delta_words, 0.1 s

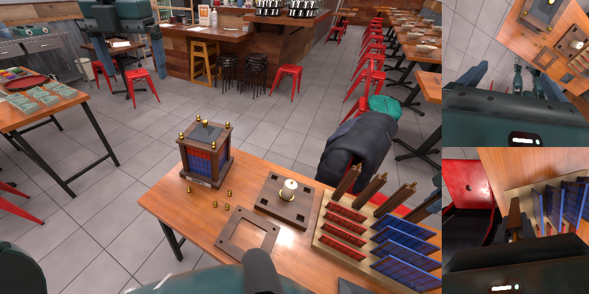R 626 487 289, 0 100 0, -54 0 -84, 24. L -183 137 402, 0 100 0, 99 0 -17, 110. Base. Camera 647, 0 66 75, 100 0 0

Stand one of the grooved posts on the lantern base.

R up 17 tipaway 0 close 23 L right 0 B500500500
